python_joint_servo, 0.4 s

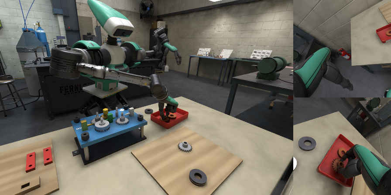R joints 108 55 -111 100 118 -45 -42, 507 -141 32, 0 0 -100, 30 96 0, 5, tips 15 33 124, 16 61 126, 7 45 63, -10 43 56, -22 42 51. L joints 92 78 -47 139 85 -97 57, 379 228 252, 1 0 -100, -100 0 -1, 96, tips 15 12 123, 21 -106 124, 4 -106 125, -13 -107 122, -28 -104 102. Torso joints 228. Base. Camera 728 -752 383, -44 82 -36, 87 49 3
right.servo_j([1.882, 0.963, -1.941, 1.751, 2.052, -0.789, -0.725])
right.gripper.move(0.005)
right.move_thumb(0.015, 0.033, 0.124)
right.move_index(0.016, 0.061, 0.126)
right.move_middle(0.007, 0.045, 0.063)
right.move_ring(-0.010, 0.043, 0.056)
right.move_little(-0.022, 0.042, 0.051)
left.servo_j([1.613, 1.359, -0.815, 2.424, 1.485, -1.688, 1.002])
left.gripper.move(0.096)
left.move_thumb(0.015, 0.012, 0.123)
left.move_index(0.021, -0.106, 0.124)
left.move_middle(0.004, -0.106, 0.125)
left.move_ring(-0.013, -0.107, 0.122)
left.move_little(-0.028, -0.104, 0.102)
torso.move(0.228)
base.move(0.000, 0.000, 0.000)

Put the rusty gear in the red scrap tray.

right.servo_j([1.869, 0.959, -1.939, 1.745, 2.046, -0.780, -0.729])
right.gripper.move(0.007)
right.move_thumb(0.015, 0.031, 0.124)
right.move_index(0.016, 0.062, 0.125)
